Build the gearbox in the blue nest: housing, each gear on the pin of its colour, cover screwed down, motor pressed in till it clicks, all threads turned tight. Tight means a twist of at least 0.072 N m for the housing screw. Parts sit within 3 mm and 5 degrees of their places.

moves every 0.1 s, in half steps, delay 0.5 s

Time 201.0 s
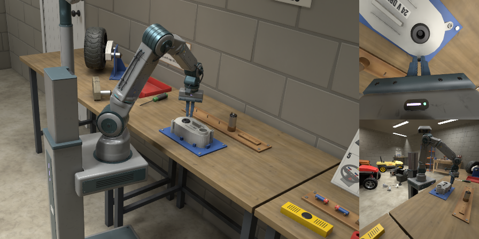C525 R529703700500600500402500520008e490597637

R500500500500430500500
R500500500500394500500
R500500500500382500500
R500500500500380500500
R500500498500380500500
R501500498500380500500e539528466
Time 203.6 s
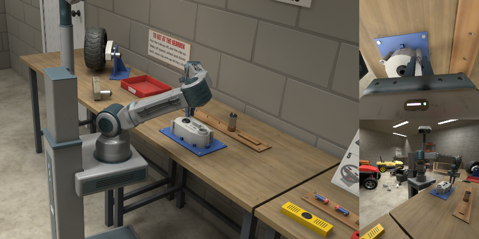C525 R529703700500600500572500569018e529639612

R500500500500378500500e500502500
R500500500500378500500e496490499
R500500500500378500500
R502500500500404500500
R500500500500448500500
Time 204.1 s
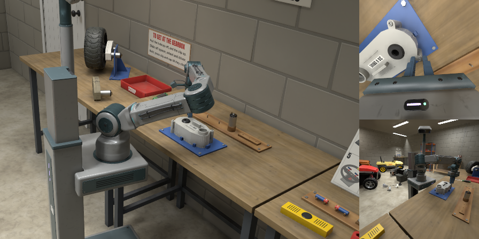C525 R529703700500600500477500597018e532644612

hold
hold
hold
R500500498500548500482
R500500500500594500500
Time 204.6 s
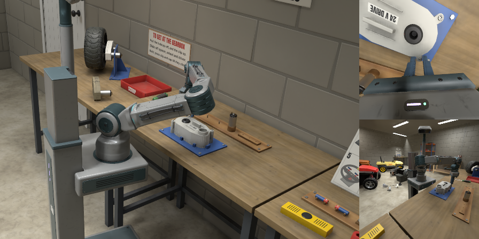C525 R529703700500600500405500533018e533646612

R500500500500620500500e475450500
R502500500500622500500
R502500500500622500500
R502500500500622498500e468444506
R502500500500622498500
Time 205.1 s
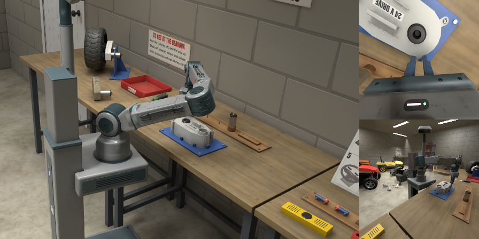C525 R529703700500600500406500535016e533645612

R502500500500622500500
R502500500500622500500
R501500498500622500500
R501500498500620498500e456446521
R501500498498620499500
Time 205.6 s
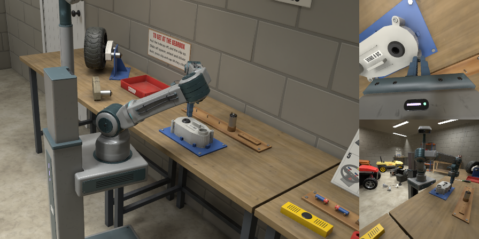C525 R529703701500600500483500599007e526632613

R501500498498622500500
R501500498500622500500
R500500498500622500500
R500500498500622500500
R500500498498622500500
